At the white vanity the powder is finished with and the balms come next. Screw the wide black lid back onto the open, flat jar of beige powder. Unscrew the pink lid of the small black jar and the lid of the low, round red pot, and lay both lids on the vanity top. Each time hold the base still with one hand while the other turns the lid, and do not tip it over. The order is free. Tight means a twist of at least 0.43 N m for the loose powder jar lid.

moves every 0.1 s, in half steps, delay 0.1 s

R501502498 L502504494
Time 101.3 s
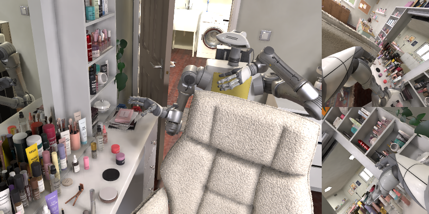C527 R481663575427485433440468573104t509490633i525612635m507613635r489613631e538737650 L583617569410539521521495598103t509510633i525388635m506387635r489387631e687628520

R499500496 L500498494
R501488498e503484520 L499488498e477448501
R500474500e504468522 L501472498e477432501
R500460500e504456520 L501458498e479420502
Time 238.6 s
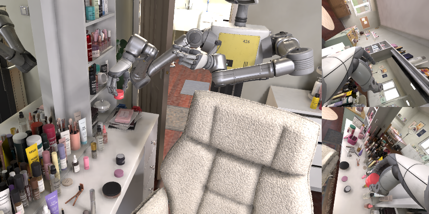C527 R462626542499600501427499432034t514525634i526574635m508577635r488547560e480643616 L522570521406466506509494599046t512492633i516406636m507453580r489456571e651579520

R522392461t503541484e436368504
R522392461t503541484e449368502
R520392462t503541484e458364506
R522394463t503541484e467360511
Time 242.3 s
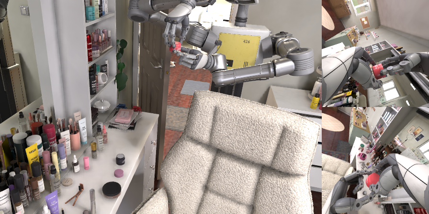C527 R521563519500600500427500431034t514525634i526574635m506577635r488547560e479545589 L522570520406466506509494599030t513482634i516418636m507453580r489456571e651579520

Rt501541483 Lt501493500i500500499
Rt501541483 Lt499503499i500503499
Rt501541484 Lt500487497i502518496m500500498r500500498
Rt501541484 Lt502471491i504535489m500500496r500500497
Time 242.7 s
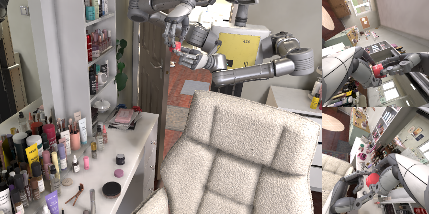C527 R521563519500600500427500431034t514525633i527574635m506577635r488547560e479545589 L522570520406466506509494599027t514479634i516419635m507453580r489456571e651579520

Rt501541484 Lt504458485i507544482r500500497
Rt501541483 Lt504459485m500500497r500500497
Rt501541483 Lt504457484i508544481m500500497r500500497
Rt500541483 Lt504458484m500500497r500500497
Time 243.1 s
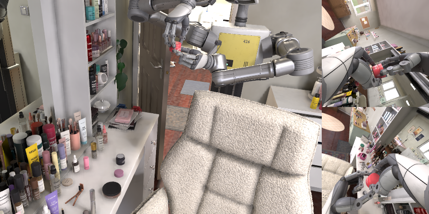C527 R521563520500600500427500431034t514525634i527573635m506577635r488547560e479545589 L522569520406466506509494599023t514477634i515422635m507453576r489456568e651579520

Rt500541483 Lt504459484m500500497r500499497
Rt500541483 Lt504459484m500500497r500499497
Rt500541483 Lt504459484m500500497r500499497
R501500496500498500500t500541483 Lt504459484m500500497r500499497
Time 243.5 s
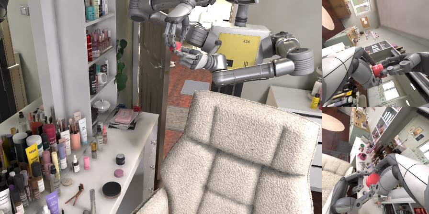C527 R521563519500600500427500431034t514525634i527573635m506577635r488547560e479545589 L522570520406466506509494599023t514476633i517422635m507453572r489455564e651579520

R501500496500496500500t500541483e490482535 Lt504459484m500499497
R501500496500488500500t500541484e487478544 Lt504459484r500499498
R501500496500480500500t500541484 Lt504459484r500499499
R501500496500470500500t500541484e476492551 Lt504459484m500499499r500499499
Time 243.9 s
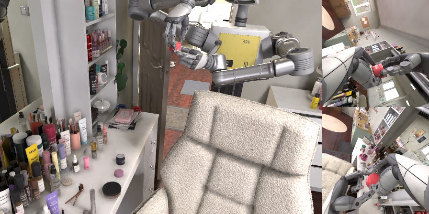C527 R521563520500600500431500427034t514525634i527573635m506577635r488547560e478544591 L522569520406466506509494599023t514477634i517422635m507452568r489454561e651579520

R501502496500460500500t500541483 Lt504459484
R501502496500450500500t500541483 Lt504458484
R501502496500440500500t500541483 Lt504458484
R502500499500430500500t500541483 Lt504458484
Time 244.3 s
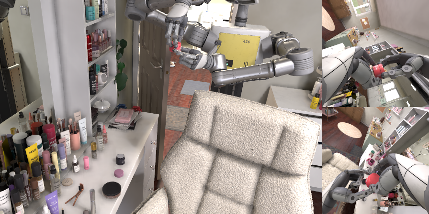C527 R521563520500600500455500411034t514525634i526573635m506576635r488547560e475545597 L522569520406466505508494600024t514477634i517423635m507451568r489453560e651579520

R501500498501420498500t499541483 Lt504458484
R501502498501414498500t499541483 Lt504458484
R501502498498412499500t499541483 Lt504458484
R499500496498412499500t499541483 Lt504458484
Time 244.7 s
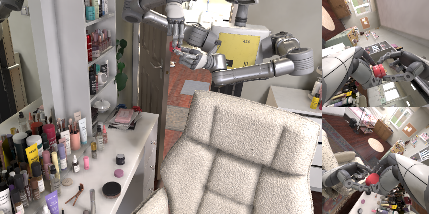C527 R521563521500600501509501400034t514525633i527573635m506577635r488547560e471549604 L522570520406466506508494600024t514477634i517423635m507451568r489453560e651579520

R499500496501412498500t499541483 Lt504458484
R499500496501412498500t499541483 Lt504458484
R499500496500412500500t499541484m500477490 Lt504458484
R497500495500412500500t499541484 Lt505458484
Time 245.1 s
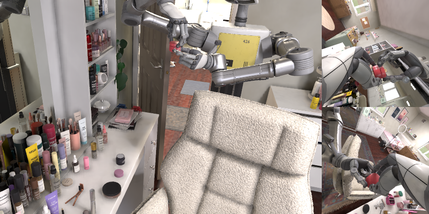C527 R521563521500600500565500424034t514525633i527573635m506577635r488547560e469553604 L522570520406466506508494599024t514477634i517423635m507451568r489453560e651579520

R497500495500412500500t499541484 Lt505458484
R498500493501416498500t499541484e515504465 Lt505458484
R500500494502424501500t499541484e517494470 Lt505458484
R500500494502436501500t499541484 Lt505458484
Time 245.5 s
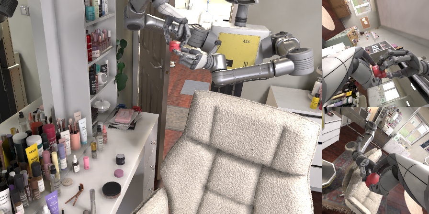C527 R520563521501600499596499473034t514525633i527573635m507577635r488547560e473556593 L522570520406466506508494599024t514477634i517423635m507451568r489453560e651579520

R500500494502444501500t499541484 Lt505458484
R498500493500454500500t498541484 Lt504458484
R498500493499462502500t498541484 Lt505458484
R500502494499472502500t498540484e501488504 Lt505458484
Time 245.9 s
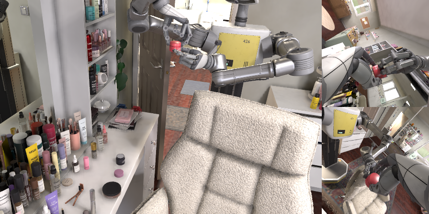C527 R520563521501600500600499509034t514525633i527573635m507577635r488547560e479557583 L522569520406466506508494599024t514477634i517423635m507451568r489453560e651579520

R500502494502482501500t498540484i496481494 Lt505458484
R500500494502490501500t498541484 Lt505458484
Rt498540484 Lt505458484
Rt498540484 Lt505458484
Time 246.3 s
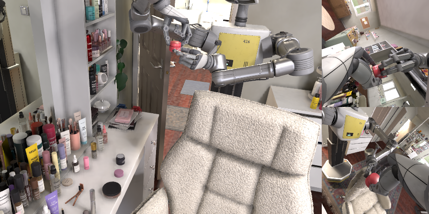C527 R520562521501600500598499520034t514525633i526574635m506577635r488547560e481556579 L522569520406466506508494599024t514477634i517423635m507451568r489453560e651579520

Rt498540484 Lt505458484
Rt498540484 Lt505458484
Rt498522494i498490498m500488496 Lt505458484
Rt500501500i500499500m500499500 Lt505458484
Rt500499500i500501500m500501500 Lt505458484
Lt505458484
Rt500500499i500500499 Lt505458484
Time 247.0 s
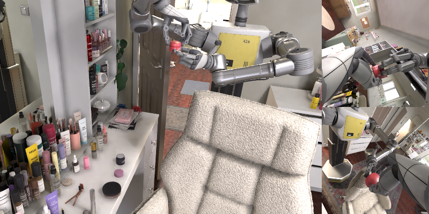C527 R520562521500600500598500521038t514523634i527576635m506579636r488547560e481556579 L522570520406466506508494599024t514477634i517423635m507451568r489453560e651579520

Rt500499500m500500499 Lt505458484
Rt499495500i500504500m500504500 Lt505458484
Rt499491500i499509500m500508499r500498505 Lt505458484
Rt498490500i499513500m500513500r500499505 Lt505458484
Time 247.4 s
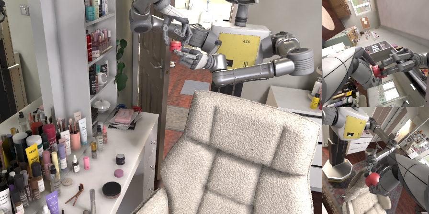C527 R520562521500600500598500521043t514521633i527579635m507582635r488547560e481556579 L522570520406466506509494599024t514477634i517423635m507451568r489453560e651579520

Rt499493500i498510500m500508500r501499506 Lt505458484
R502502494t500497500i499504500m500503500r501499506 Lt505458484
Rm500498500 Lt505457484i506543482
R502500494500504500500m500497500r500498504 Lt505457484
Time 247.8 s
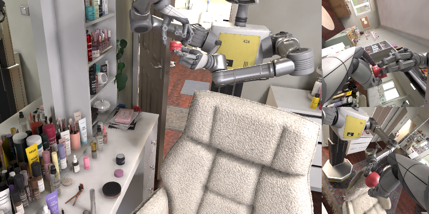C527 R520563521500600500598500521062t512513633i525589635m507591635r489545568e481556579 L522570520406466506509494599024t514477634i517423635m507451568r489453560e651579520

R502498494500514500500 Lt505458484
R502498494500534500500 Lt505458484
R503498497500556500500r500500501 Lt505458484
R502498499500576500500 Lt505458484
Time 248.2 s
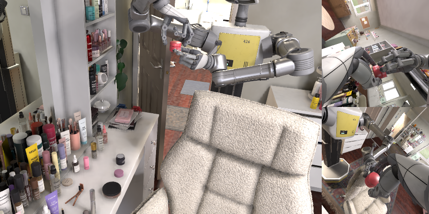C527 R520562520500600500600500504060t512512633i525589635m507589635r489543571e480556581 L522570520406466506509494599024t514477634i518423635m507451568r489453560e651579520

R502498499498592499500 Lt505458484
R505500497498602499500e452472619 Lt505458484
R506500495498606499500 Lt506458484
R506502493498606499500 Lt506458484
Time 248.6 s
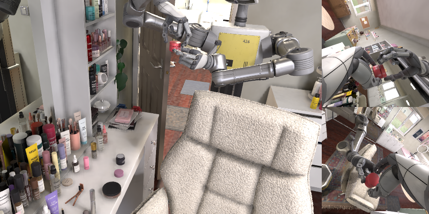C527 R520562521499600501582501442060t512512633i525589635m507588635r489544571e472554596 L522570520406466506509494599024t514477634i518423635m507451568r489453560e651579520

R507502492498606499500 Lt506458484
R507502492498604499500 Lt506458484
R504502493498604499500 Lt506458484
R504502493498606499500 Lt506458483
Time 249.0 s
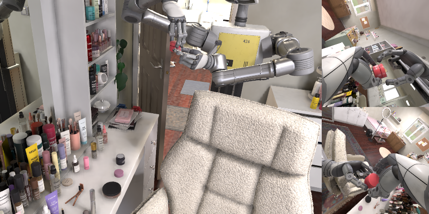C527 R521562520500600501521501402060t512512633i525589635m507588635r489544571e470550605 L522570520406466506509494599024t514477634i518423635m507451568r489453560e651579520

R505502491498606499500e521464485 Lt506457483
R503500490499600502500e526462476 Lt506458483
R503500490499588502500e529462473 Lt506458484
R502500492499570502500e527456487 Lt506458484
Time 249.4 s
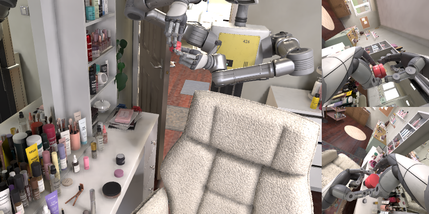C527 R521562520501600500451500413060t512512633i525589635m507588635r489544571e474545599 L522570520406466506509494599024t514477634i518423635m507451568r489453560e651579520

R502500494501548502500e519454506 Lt506457483
R501500498501526502500 Lt506457483
Lt506458483
R501502496500504500500 Lt506458483
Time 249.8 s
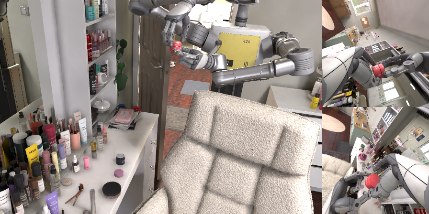C527 R521562520500600500427500431060t512512633i525589635m507588635r489544571e480539594 L522569520406466506509494599024t514477634i518423635m507451568r489453560e651579520

Lt506458483
Lt506457483
Lt507458483i506543482
Rt501504500i500496500m500497500e493484529 Lt507458483
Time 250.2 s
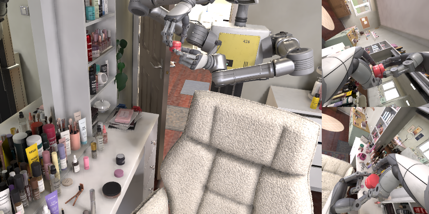C527 R521562519500600500427500432060t512512633i525589635m507588635r489544571e480539593 L522570520406466506509494599024t514477634i518423635m507451568r489453560e651579520

R503502497t501507501i500493501m500493501 Lt506458483
R502502499t502510501i500490501m500490501e494482534 Lt507457483
Rt502511501i500489500m500489500 Lt506457483
R503500497500496500500t502509500i500495499m500494499 Lt506457483
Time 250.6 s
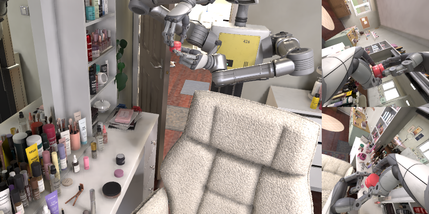C527 R521562520500600500427500432044t514520634i525581636m507581636r489544571e480537594 L522570520406466506509494599024t514477634i515423635m507451568r489453560e651579520

R504500495500488500500t500498500i500495500m500499500e487488536 Lt506457483
R504502495500478500500t500508498i500495499m500494498r500500499 Lt506457483
R503502497500464500500t502525493i499487497m500486495r500500497 Lt506457483
R502502499502446501500t504541485i498480494m499479492 Lt506457483
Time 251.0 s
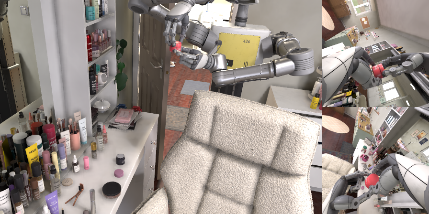C527 R521562520500600500435500424039t514522634i526576636m507579636r489544571e479536597 L522570520406466506509494599024t514477634i515423635m507451568r489453560e651579520

R501502498500430500500t505544483i497479494m499477491r500500497 Lt506457483
R501500498500422500500t505543483i497478494m499476491r500500497 Lt506457483
R501500498501416498500t505542483r500500497 Lt506458483
R501500496501414498500t504540485i498480494m500478492r500500497 Lt506457483
